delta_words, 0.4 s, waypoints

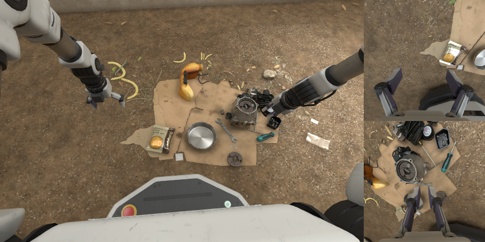R 357 664 419, -12 96 25, 59 28 -76, 19. L -288 628 422, 0 100 0, 100 0 8, 96. Camera 900, 0 87 49, 100 0 0

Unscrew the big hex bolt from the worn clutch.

R left 16 down 34 away 80 tipnear 12 cw 26 tipleft 1 L right 0 tipaway 0
